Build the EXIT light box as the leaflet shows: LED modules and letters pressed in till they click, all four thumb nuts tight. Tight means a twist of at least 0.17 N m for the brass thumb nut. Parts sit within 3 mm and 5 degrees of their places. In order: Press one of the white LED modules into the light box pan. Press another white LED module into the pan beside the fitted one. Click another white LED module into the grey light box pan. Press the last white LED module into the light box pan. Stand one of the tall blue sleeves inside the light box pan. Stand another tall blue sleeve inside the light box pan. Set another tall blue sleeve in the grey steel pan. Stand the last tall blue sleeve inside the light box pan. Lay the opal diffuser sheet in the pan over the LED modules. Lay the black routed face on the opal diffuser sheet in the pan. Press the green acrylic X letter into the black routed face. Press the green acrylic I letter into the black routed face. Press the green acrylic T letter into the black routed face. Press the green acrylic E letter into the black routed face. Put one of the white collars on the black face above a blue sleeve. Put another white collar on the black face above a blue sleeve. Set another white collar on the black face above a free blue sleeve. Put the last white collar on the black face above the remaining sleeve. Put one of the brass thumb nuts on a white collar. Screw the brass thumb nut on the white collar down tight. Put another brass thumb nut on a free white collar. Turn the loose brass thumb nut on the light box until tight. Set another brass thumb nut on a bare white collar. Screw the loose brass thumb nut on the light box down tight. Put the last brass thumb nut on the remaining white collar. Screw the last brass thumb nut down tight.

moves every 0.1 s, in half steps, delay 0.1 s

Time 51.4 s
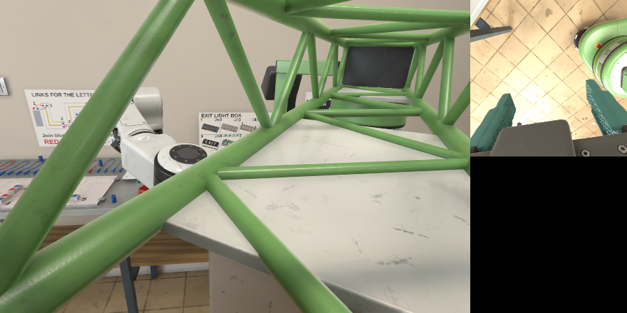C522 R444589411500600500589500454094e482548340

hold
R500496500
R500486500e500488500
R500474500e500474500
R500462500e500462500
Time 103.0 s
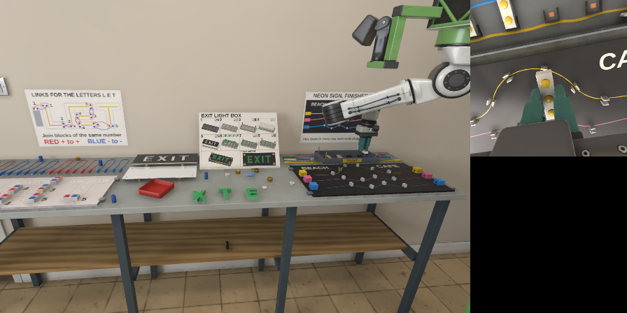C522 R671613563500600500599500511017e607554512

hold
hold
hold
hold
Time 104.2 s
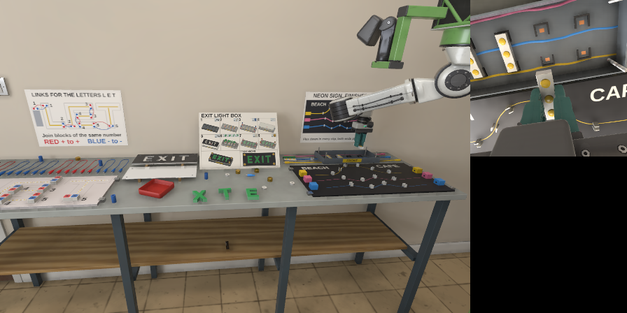C522 R673614585500600499599500511017e618551524

R497538538
R497548518
R499550504
R502548501
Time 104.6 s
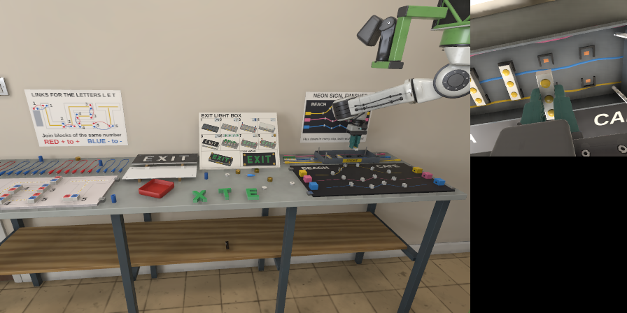C522 R672621594500600499599500511017e623553528

R500536500
R501522498
R498510499
hold
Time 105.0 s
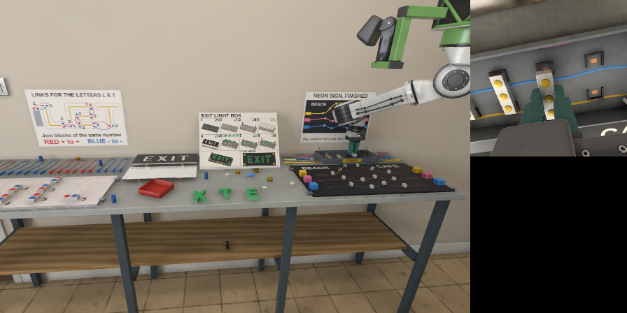C522 R672629594500600500599500511017e625557528

hold
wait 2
R503504500
R503510500
R501518498
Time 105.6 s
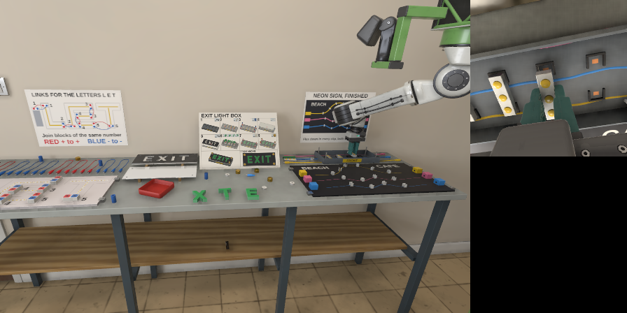C522 R672630594500600500599500511017e625558528

R501520498e501502498
R501518498
R500514500
R500516500501500498500
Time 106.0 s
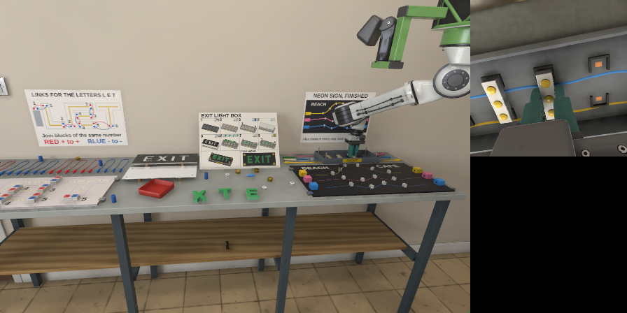C522 R673634594500600500599500511017e626558528

R502516501
R500518500
R500520500
R500520500
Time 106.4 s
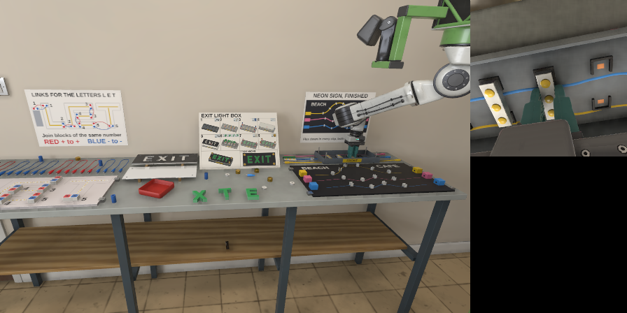C522 R672635594500600500599500511017e626559527

hold
R501512498
R501504498
R501502498
hold
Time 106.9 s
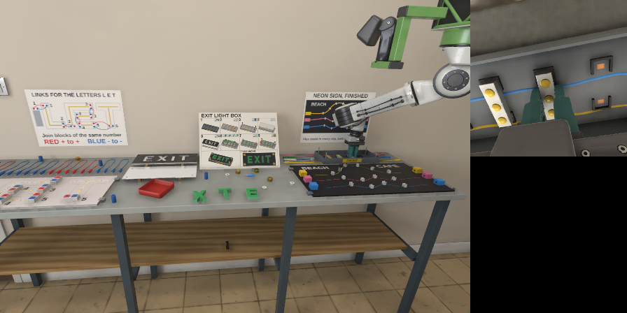C522 R672635594500600500599500511017e626559527

hold
R500500500
hold
hold
hold
R500500500500500500513
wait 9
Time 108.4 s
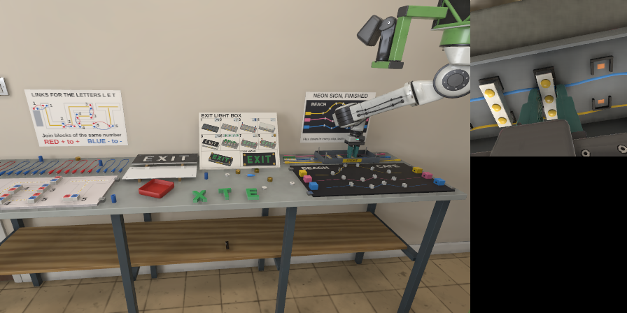C522 R672635594500600500599500511027e626559527

R501494498
R501486498
R502470501
R502446501
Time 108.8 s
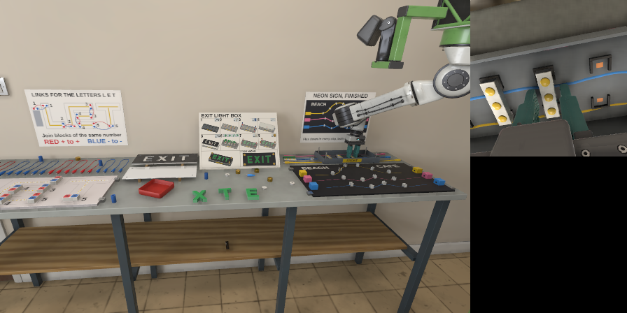C522 R673634594500600500599500511030e626559527

R498430499500498500500
R491424499500496500500
R480434498500490500520e475466497
R461452496500482500500
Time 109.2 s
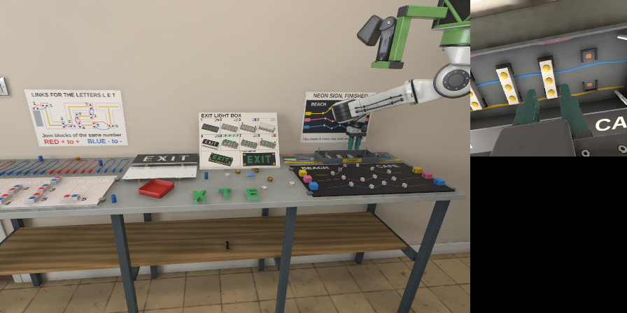C522 R672621594500600500599500512030e623554527

R440474491500474500500
R427488492501468498500
R418498490503464500500
R415500491503462500500e466500458
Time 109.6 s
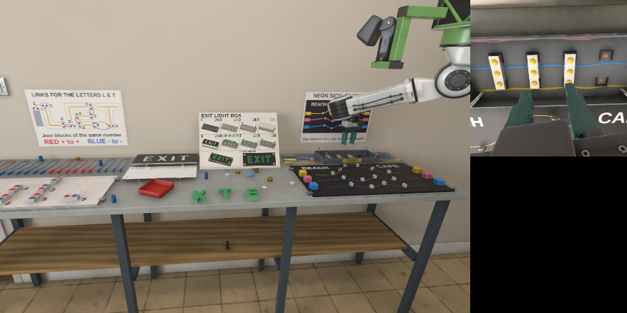C522 R660614592501600501595499530048e616551522

R415502491502462501500e469498460
R415502491502462501500e474500461
R415500491501462498500e477502461
R415500491503464500500e479500465
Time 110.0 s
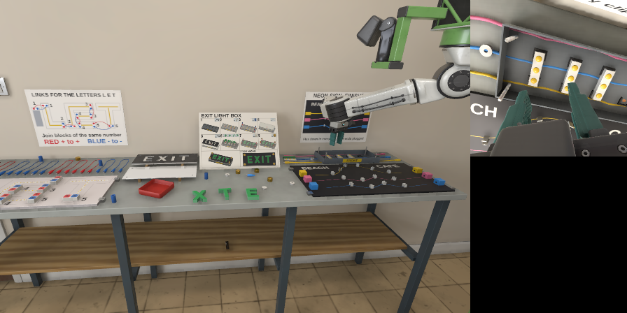C522 R644614590500600502585499552050e609551513

R415500491502464501500
R415500491502462501500
R414500489502462501500
R415502491502462501500
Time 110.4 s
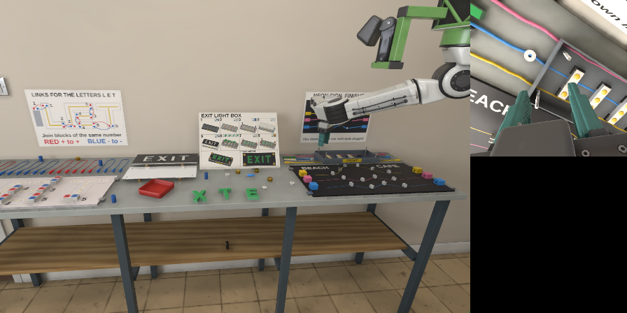C522 R624614588499600504565498576050e605551505

R415500491502462501500e488492479
R415502491502462501500e489490482
R415500491502464501500e491492486
R415500491502464501500e493494490
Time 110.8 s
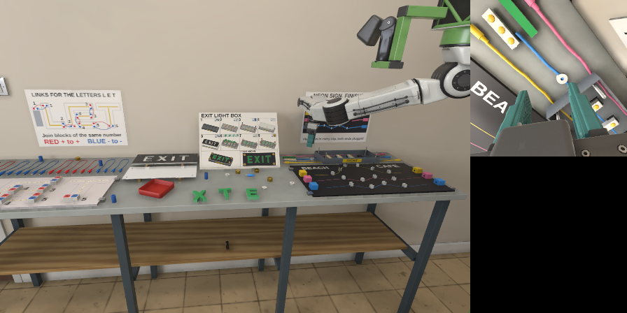C522 R608614586498600504544497590050e603551501

R415498491503464502500e493492493
R423500491500466503500e496492495
R436500493500470503500e497492500
R455500494502480501500
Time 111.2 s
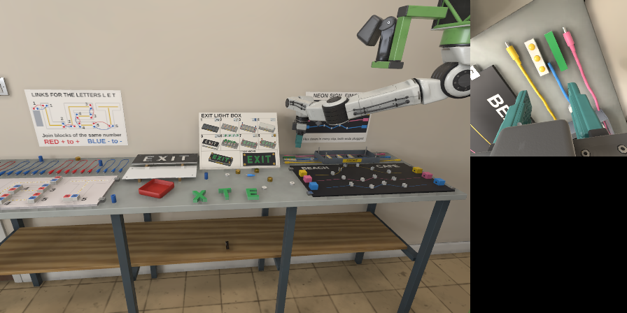C522 R588615584496600505516496599050e602549500

R474498496502488501500
R488500499
R497500500
hold
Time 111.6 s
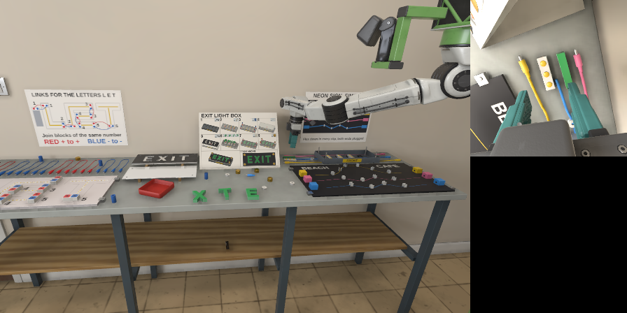C522 R581615583494600505505496600050e601548500

hold
R501508498499498502479
R501520498
R501538498496494502500
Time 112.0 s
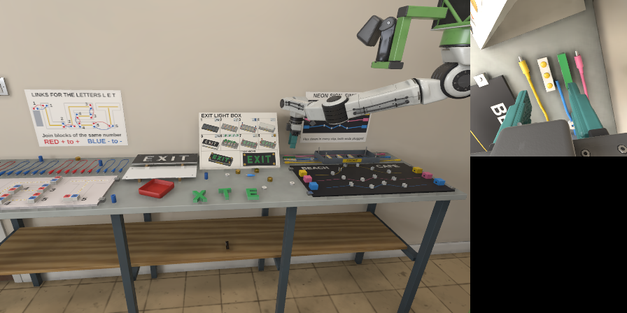C522 R581616583494600504504496600050e601549500

R501550498495492504500
R501556498495492506500
R501554498495492506500
R500544500
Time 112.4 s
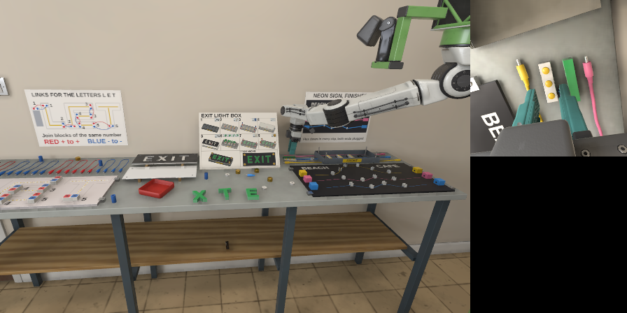C522 R581627583491600500499500600029e604552503

R500536500499498502500
R500528500
R500520500
R500512500
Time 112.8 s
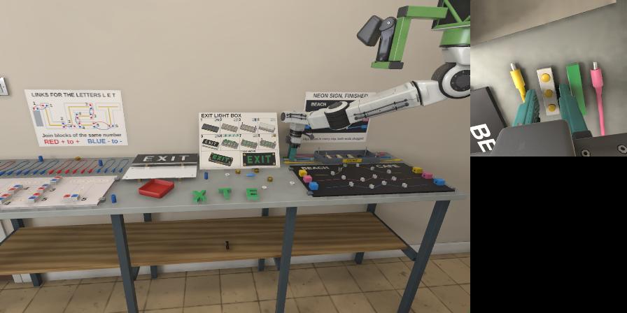C522 R581634583489599499497501600029e607556505

R501508498
hold
R500502500
R500500500500500500471e498492503
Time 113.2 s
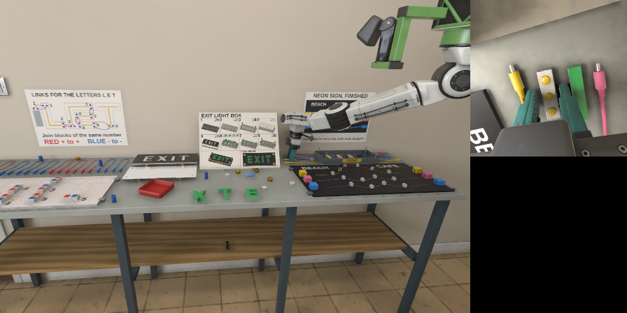C522 R581636582489599499497501600029e608557506

hold
hold
R500498500
hold
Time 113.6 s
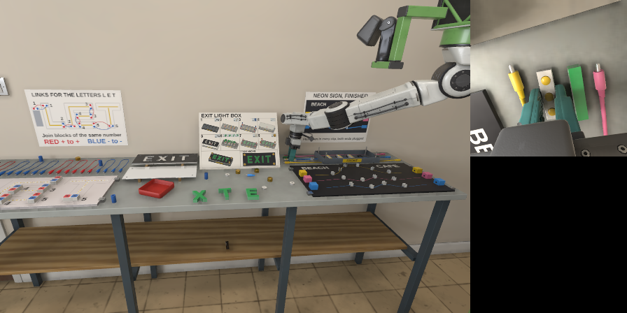C522 R581636582489599499497501600018e608556506

hold
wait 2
R500488500
R500472500
R500450500
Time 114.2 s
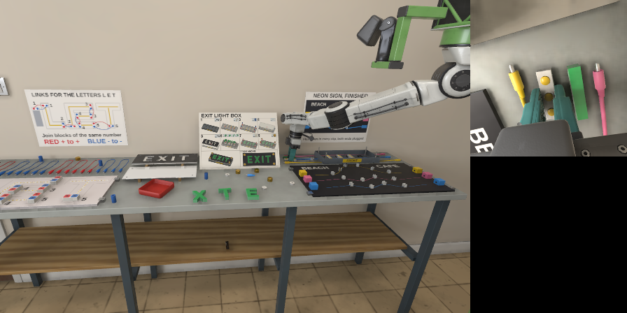C522 R581636583489599499497501600017e607555506

R501432498
R506422499
R513424502500504500500
R532440503498514499500e486474492
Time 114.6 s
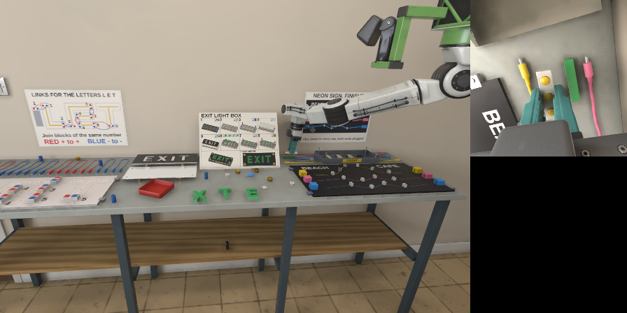C522 R581622583489599499497500600017e604551503

R553458506498522499500e490482493
R576478508500528500500e497498498
R589492510500534500500e503506500
R595500509498538499500e505506506
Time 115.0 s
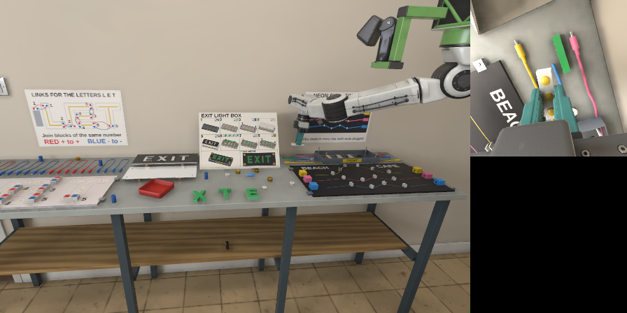C522 R592612584489599501512501599017e602547501

R596500510498538499500
R596500510500538500500
R598500512500538500500
R596500510498538499500e514504525
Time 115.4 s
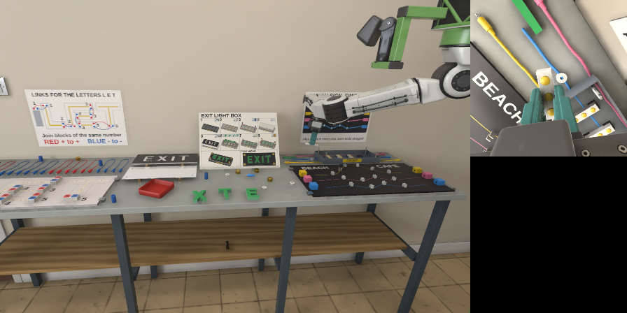C522 R612612586489599503539501592017e603549503

R596500510498538499500e514500528
R596498510501538498500e518502530
R598500512501538498500e521502532
R596500510500538500500e523502536
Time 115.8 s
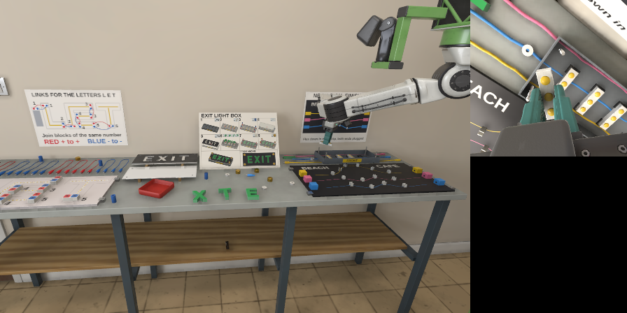C522 R633612589491599506563501577017e607550509

R596500510500538500500e527500542
R596498510500536500500e529502541
R596498510500536500500e533500543
R596500510500538500500e536500546
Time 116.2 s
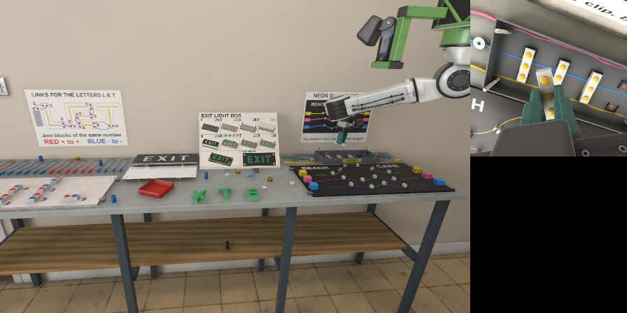C522 R654612591493599508582501557017e612550518

R596500510501538498500e539498545
R596500510500538497500e543498546
R595500509500538500500e546498546
R583508508500532500500e543502539
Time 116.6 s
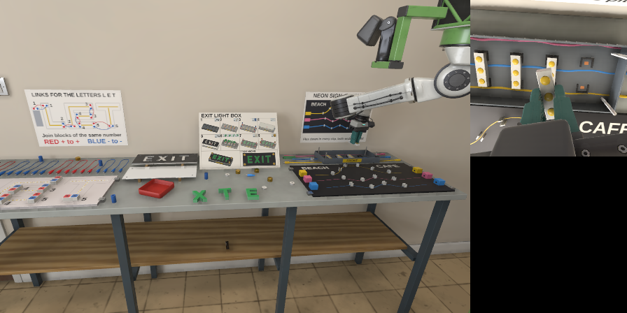C522 R672612593496599510594501535017e621550528

R565520505500526500500e538508530
R541536505501516498500e527516514
R520548502501508498500
R507552500
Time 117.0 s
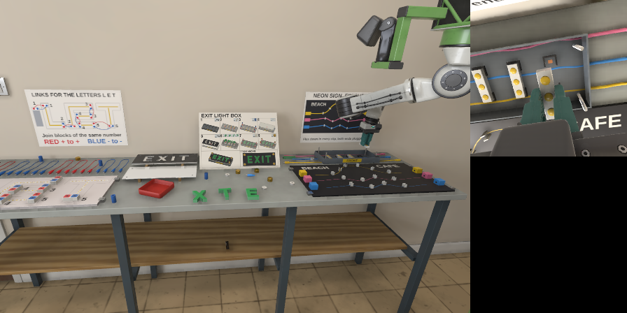C522 R689617595498599510599501512017e629551534

R503550500
R500538500
R500524500
R500510500
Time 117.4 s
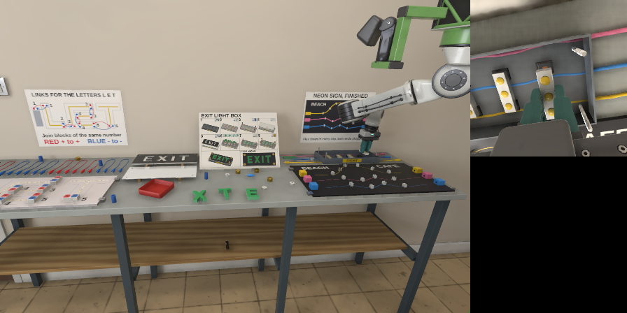C522 R690627595498599510599500511017e631557533

R500502500
hold
hold
R498506499
R498512499
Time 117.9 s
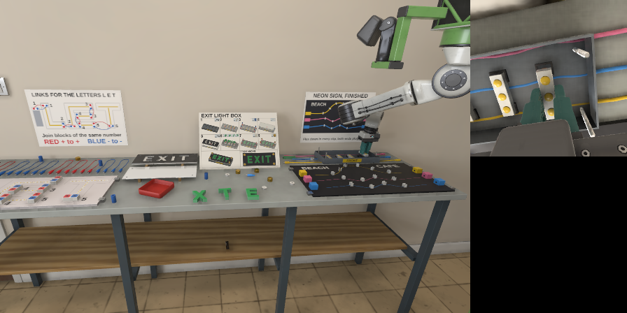C522 R690629596498599510599500511017e632557533

R498518499499502502500
R498520499
R498520499
R500516500
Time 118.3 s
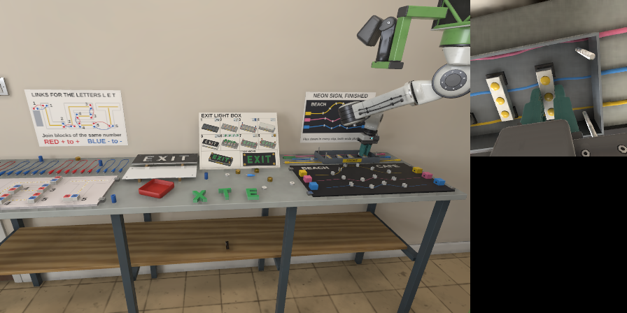C522 R689632595498599510599501510017e632559533

R500514500
R500516500
R500520500e503502500
R500522500
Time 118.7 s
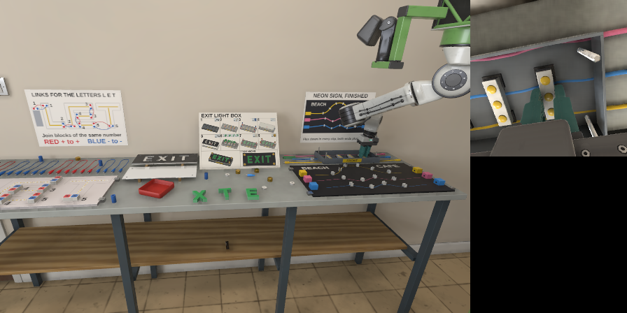C522 R689634595498599510599501510017e633560532

hold
hold
R498512499
R498504499
R498502499
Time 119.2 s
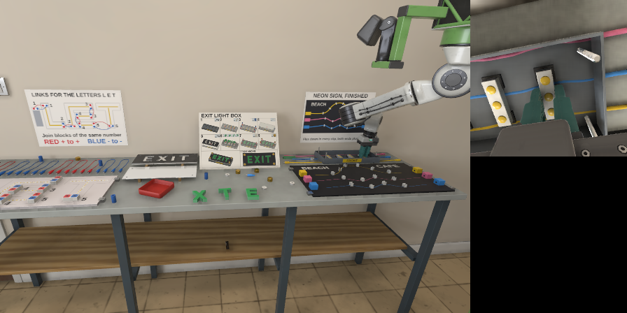C522 R689634595498599510599501510017e633559533

hold
hold
R500502500500500500513
hold
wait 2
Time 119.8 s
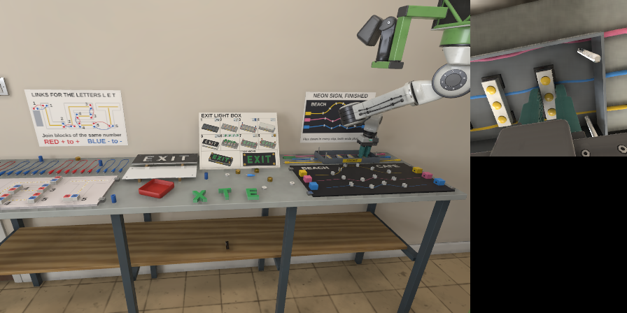C522 R689635595498599510599501510025e633559532

hold
hold
R500494500
R500484500
R500464500
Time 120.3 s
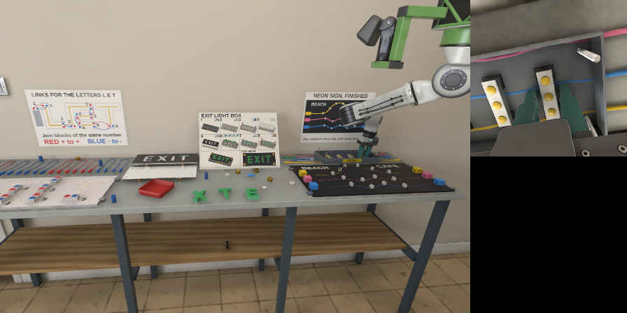C522 R689634595498599510599501510030e633559532

R501444498
R497430498
R489428495e476462505
R473438486496500499540
